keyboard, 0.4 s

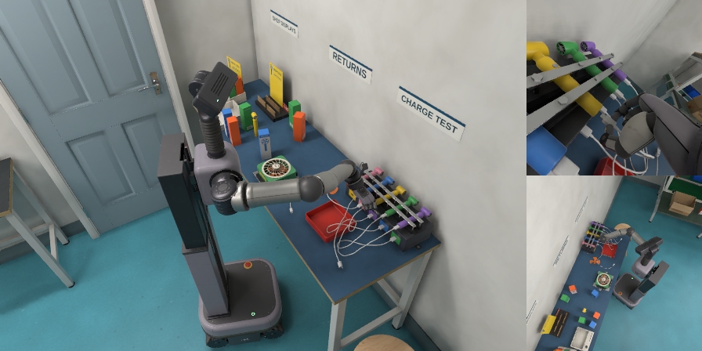R 339 1152 991, 19 98 8, 48 -2 -88, 3, tips 16 28 91, 15 49 92, 5 38 53, -8 37 47. Base. Camera 1260, -6 69 73, 100 9 0

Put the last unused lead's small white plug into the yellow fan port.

> d5 r1 w2 i1 q1 l1 x3
